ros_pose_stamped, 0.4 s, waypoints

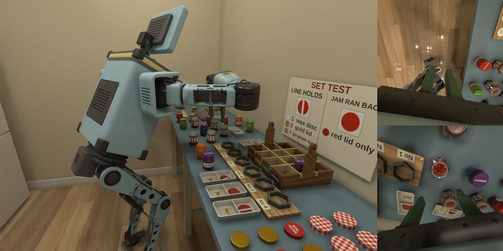R 406 -257 146, 15 0 -99, -5 100 -1, 68. L 329 312 225, -1 0 -100, 75 -66 -1, 22. Base. Camera -410 -960 460, 62 72 -32, 76 -65 -1
right_pose: {position: {x: 0.4056, y: -0.2572, z: 0.1463}, orientation: {x: -0.026, y: 0.997, z: -0.001, w: 0.077}}
right_gripper: {position: 0.0681}
left_pose: {position: {x: 0.3294, y: 0.3121, z: 0.2246}, orientation: {x: -0.912, y: -0.411, z: 0.002, w: 0.003}}
left_gripper: {position: 0.0219}
base: {forward: 0.0000, left: 0.0000, turn_left: 0.000}

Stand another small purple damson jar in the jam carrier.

right_pose: {position: {x: 0.4203, y: -0.1456, z: 0.1345}, orientation: {x: 0.119, y: 0.985, z: -0.016, w: 0.125}}
left_pose: {position: {x: 0.3294, y: 0.3122, z: 0.2244}, orientation: {x: -0.912, y: -0.411, z: 0.002, w: 0.003}}
base: {forward: 0.0001, left: 0.0002, turn_left: 0.000}
